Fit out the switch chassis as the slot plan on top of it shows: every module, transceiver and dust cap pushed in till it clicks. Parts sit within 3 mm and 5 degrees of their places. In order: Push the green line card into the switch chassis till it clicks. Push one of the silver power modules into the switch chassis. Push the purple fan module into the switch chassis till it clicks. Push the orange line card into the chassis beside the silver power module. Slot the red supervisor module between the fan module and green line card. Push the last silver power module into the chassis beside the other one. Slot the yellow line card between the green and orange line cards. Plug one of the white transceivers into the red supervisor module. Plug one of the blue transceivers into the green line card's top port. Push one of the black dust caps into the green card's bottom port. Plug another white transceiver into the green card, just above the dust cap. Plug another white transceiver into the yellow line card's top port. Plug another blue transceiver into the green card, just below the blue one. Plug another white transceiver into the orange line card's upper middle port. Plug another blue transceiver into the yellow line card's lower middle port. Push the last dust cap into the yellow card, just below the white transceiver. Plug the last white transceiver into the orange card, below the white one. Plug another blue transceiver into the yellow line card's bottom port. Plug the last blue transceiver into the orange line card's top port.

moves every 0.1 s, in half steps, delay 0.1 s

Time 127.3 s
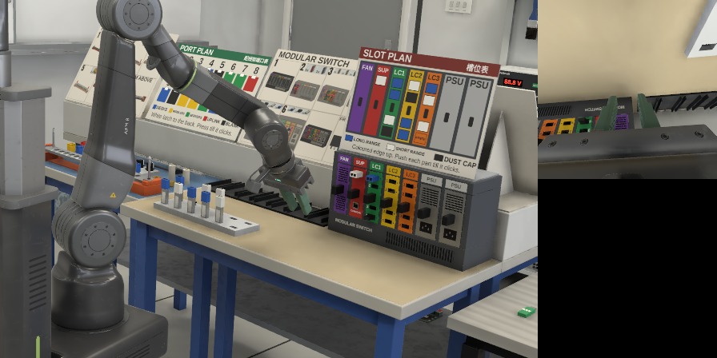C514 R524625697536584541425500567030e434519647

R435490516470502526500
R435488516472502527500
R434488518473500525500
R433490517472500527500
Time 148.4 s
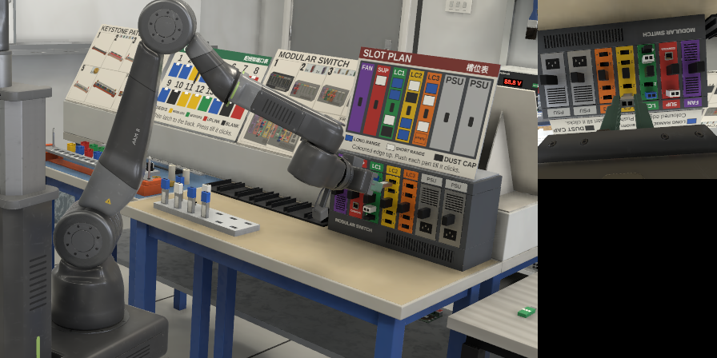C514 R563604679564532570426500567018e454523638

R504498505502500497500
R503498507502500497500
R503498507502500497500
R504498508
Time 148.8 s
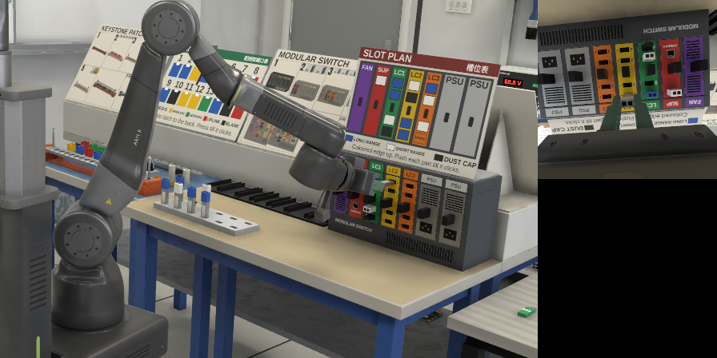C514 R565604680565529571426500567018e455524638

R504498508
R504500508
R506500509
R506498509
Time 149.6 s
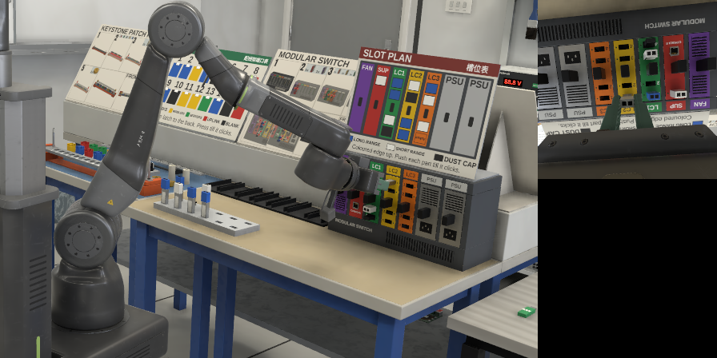C514 R568604684565528571426500568018e458525639

R506500509
R506498509
R506498509
R508498510
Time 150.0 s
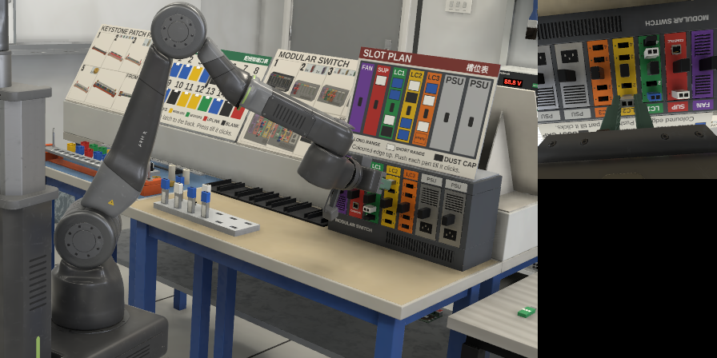C514 R569604685565528571426500567018e459525640

R508500510
R507500512
R508498513
R511498515
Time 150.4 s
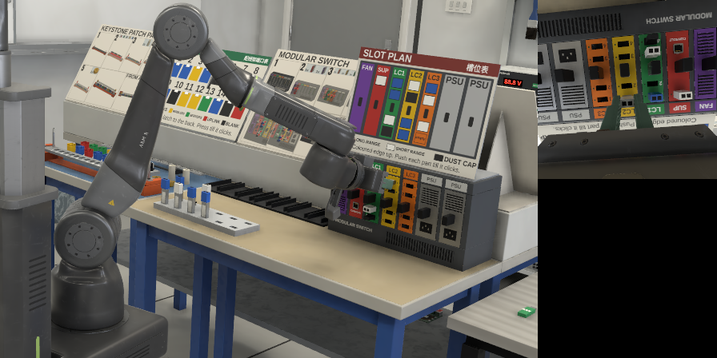C514 R570604687565528571426500568018e460526640

R511500515
R509500516
R509500516
R509498516
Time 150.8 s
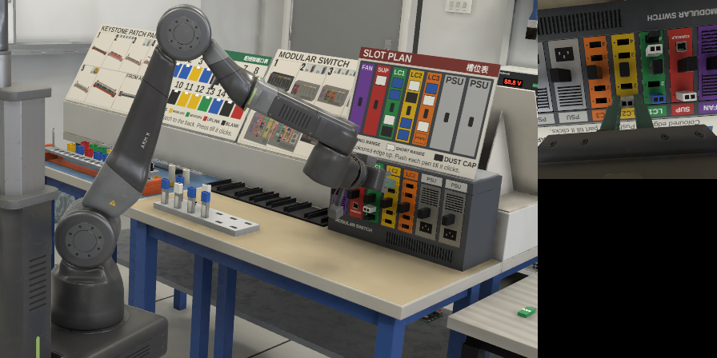C514 R572604688565528571426500568018e461526641

R510498514
R511498515
R510500514
hold
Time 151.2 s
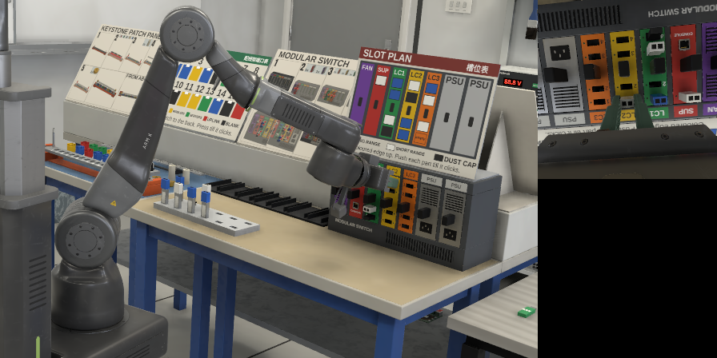C514 R573604690565529571426500567018e463527642

hold
R501498506
R498498503501500498514
R496498502501500498512
hold
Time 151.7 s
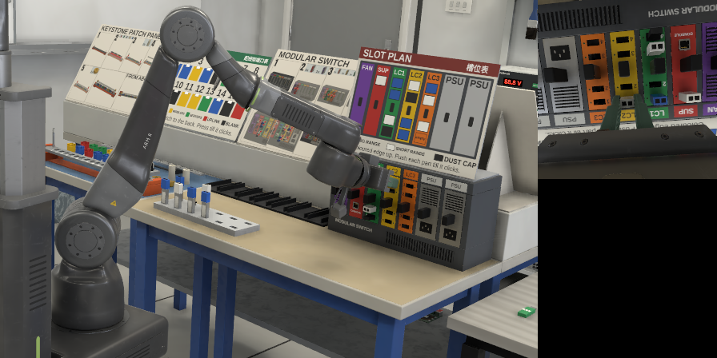C514 R573604690565528571426500567018e463527642

hold
hold
hold
R495500497
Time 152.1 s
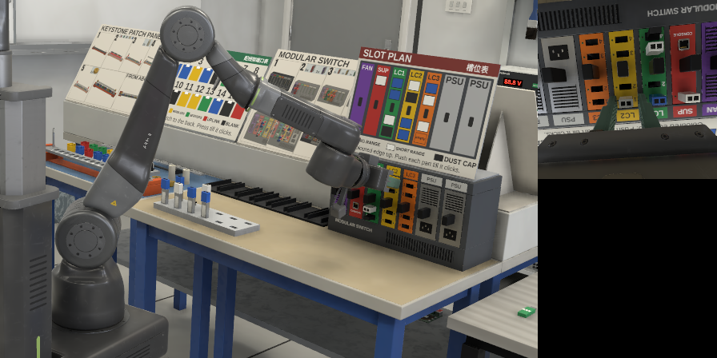C514 R573604690565528571426500567030e462527642

R482500480
R464498464
R452498457498500503500
R444502464494500505500
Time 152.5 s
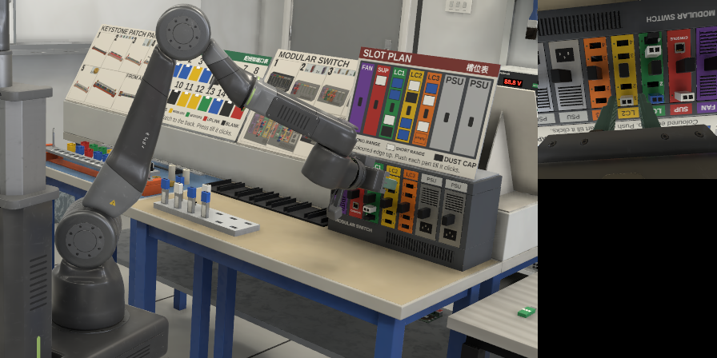C514 R570604686565528571426501567030e460526640

R442504485488500511500
R439508507482498516500
R434512525478498521500
R429514529474500524500
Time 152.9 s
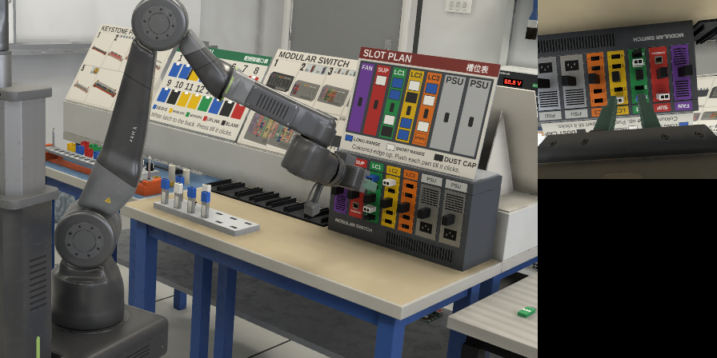C514 R558605683562539568426500567030e449522640

R427512532471500524500
R427510532471500524500
R426512530473500525500
R425512529473502525500
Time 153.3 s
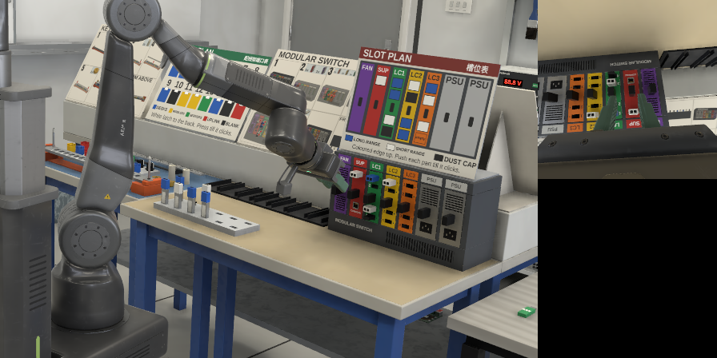C514 R543608689553561559425500567030e435519642

R425512529471502524500
R426510530471500524500
R428510528472500527500
R426512527472500527500
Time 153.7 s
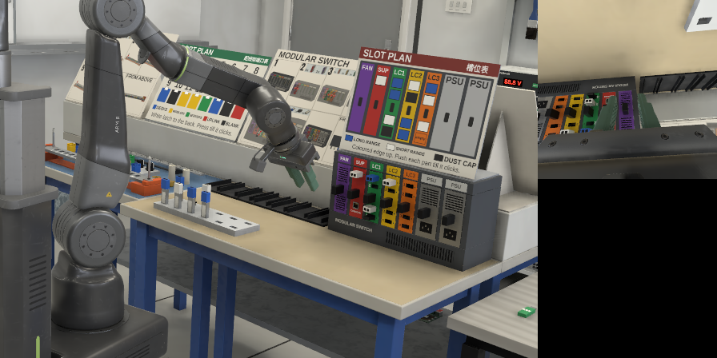C514 R527611696540580544426500567030e427518642

R424510526473500525500
R424508526473500525500
R423508527473500525500
R425508529473500525500
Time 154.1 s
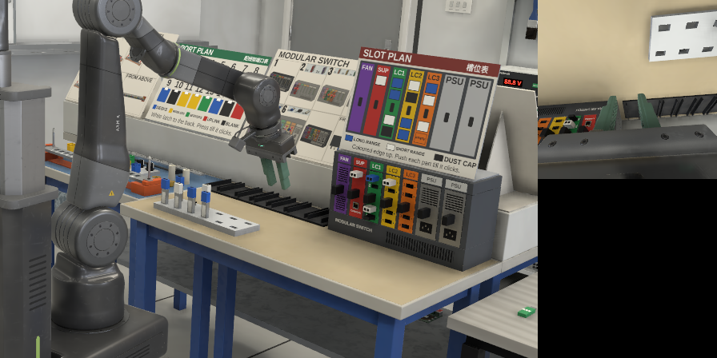C514 R511613701524593526426500567030e425518643

R425508529473500525500
R423508527472500527500
R423506527472500527500
R425506529474500528500
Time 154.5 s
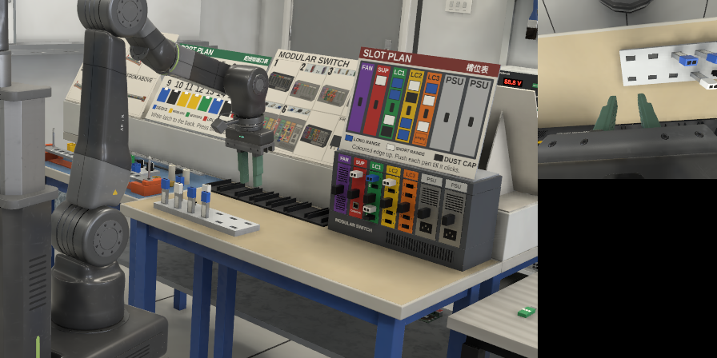C514 R495614707507600506426501567030e427518648

R425506529475500526500
R426506527475500526500
R433506524476500525500
R442508521481500521500
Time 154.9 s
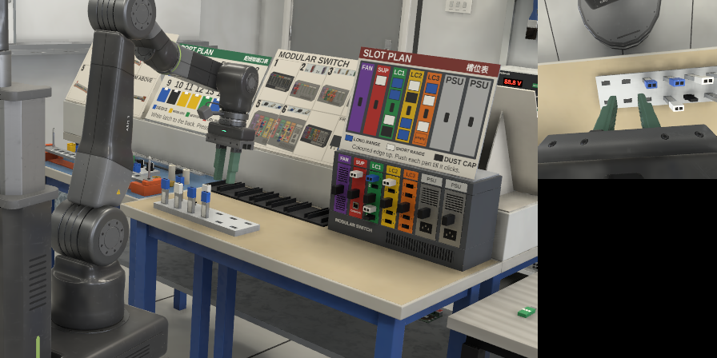C514 R479616713489598486426501567030e430520657

R458514515487500515500
R474518509493500510500
R488514504497500505500
hold
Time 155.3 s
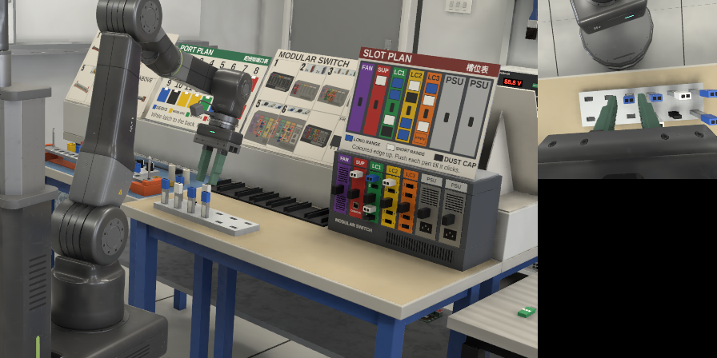C514 R470618716478594475426500567030e432522664

hold
hold
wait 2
R501498498
hold
